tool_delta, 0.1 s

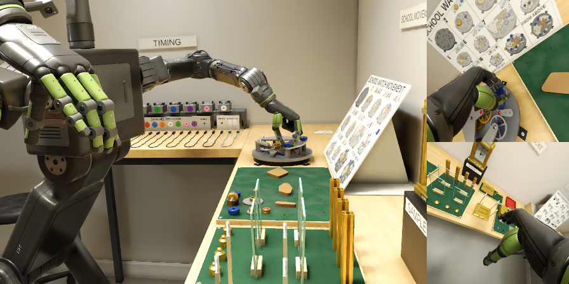R -179 89 472, 0 100 0, 93 0 -36, 96, tips 15 -12 123, 21 106 124, 4 106 125, -13 107 122, -28 104 102. L 217 280 1221, 0 100 -1, -99 0 13, 13, tips 23 -33 124, 24 -63 125, 4 -59 124, -10 -42 56, -22 -42 51. Base. Camera 344, -1 21 98, 100 5 0

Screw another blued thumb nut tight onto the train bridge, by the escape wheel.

R500501500500500500500 L501499493500500494501t500502500i500498500m500498500r501501500l501501501 B500500500
